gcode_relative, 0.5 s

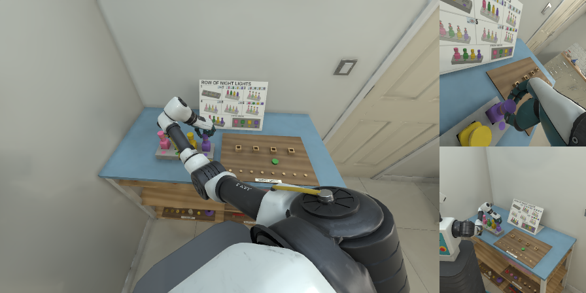R 558 -261 148, 1 0 -100, -19 -98 0, 25, tips 15 26 124, 24 67 125, 5 65 124, -10 42 56, -22 42 51. Base. Head -32 49. Camera 59 -42 680, 56 -34 -76, -52 -85 0

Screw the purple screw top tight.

G91 G1 X0.1 Y0.5 Z2.5 A-0.1 B0.3 C4.4 S33.1
M100 (thumb) -6.2 -24.1 5.2
M100 (index) 1.6 17.4 3.3
M100 (middle) -0.2 11.9 2.7
